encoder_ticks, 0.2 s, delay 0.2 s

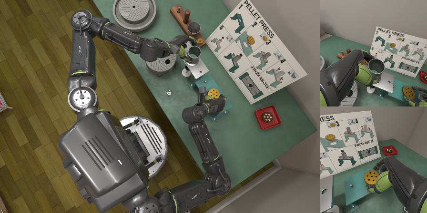R joints 62 19 -74 109 15 -95 129, 533 9 126, 41 46 -79, 75 -66 1, 38, tips 15 10 124, 14 83 126, 6 45 64, -10 43 56, -22 42 52. L joints 75 66 -70 128 42 -68 119, 516 202 235, 42 -56 -71, -81 -59 -1, 48, tips 15 -16 124, 23 -79 125, 5 -79 125, -11 -43 56, -22 -42 51. Torso joints 389. Base. Camera 212 -32 1106, 7 12 -99, 86 -52 0
2755,2265,1207,3289,2221,967,3511,38,15,10,124,14,83,126,6,45,64,-10,43,56,-22,42,52,2905,2797,1256,3507,2531,1280,3402,48,15,-16,124,23,-79,125,5,-79,125,-11,-43,56,-22,-42,51,389,0,0,2048

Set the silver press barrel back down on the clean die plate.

2781,2264,1237,3310,2255,934,3488,40,15,9,124,15,85,126,6,44,73,-10,41,63,-21,40,57,2920,2797,1261,3507,2549,1271,3396,33,19,-50,115,22,-62,122,6,-63,121,-11,-43,55,-21,-41,52,382,0,0,2048
